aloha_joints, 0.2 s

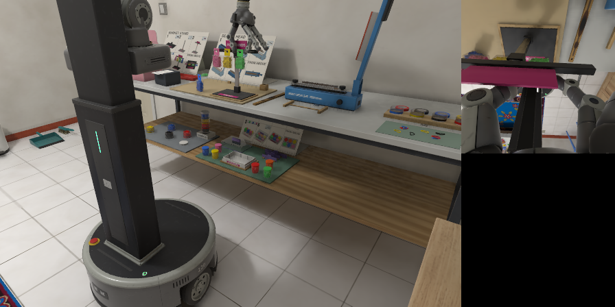R joints -2 31 -20 98 -7 69 54, 581 -122 1022, -9 3 -100, -10 -99 -2, 44, tips 0 -35 176, 30 127 155, 0 32 178, -30 126 155. Torso joints 801. Base. Camera -726 -960 1211, 74 51 -43, 56 -83 -2
[-0.038, 0.537, -0.354, 1.711, -0.118, 1.204, 0.943, 0.29, 0.000, -0.035, 0.176, 0.030, 0.127, 0.155, 0.000, 0.032, 0.178, -0.030, 0.126, 0.155, 0.801, 0.000, 0.000, 0.000]

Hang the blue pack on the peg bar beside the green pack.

[-0.051, 0.490, -0.363, 1.736, -0.140, 1.228, 0.944, 0.29, 0.000, -0.035, 0.176, 0.030, 0.127, 0.155, 0.000, 0.032, 0.178, -0.030, 0.126, 0.155, 0.801, 0.000, 0.000, 0.000]
